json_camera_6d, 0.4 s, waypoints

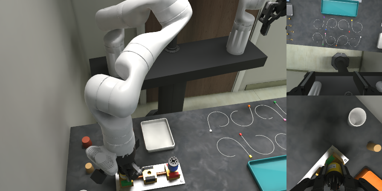R -54 219 660, 2 71 70, -78 -43 46, 30. L 423 -210 720, 2 71 71, -97 19 -16, 85. Camera 691, -2 -71 -71
{"right": {"position": [-0.054, 0.219, 0.660], "rotation": [-0.631, 0.557, -0.541, -0.776, -0.431, 0.461], "gripper": 0.030}, "left": {"position": [0.423, -0.210, 0.720], "rotation": [0.249, 0.680, -0.689, -0.968, 0.193, -0.160], "gripper": 0.085}}

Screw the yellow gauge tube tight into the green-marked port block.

{"right": {"position": [-0.053, 0.219, 0.660], "rotation": [-0.896, 0.327, -0.299, -0.443, -0.626, 0.641], "gripper": 0.000}, "left": {"position": [0.424, -0.210, 0.720], "rotation": [0.249, 0.680, -0.689, -0.968, 0.192, -0.160], "gripper": 0.085}}
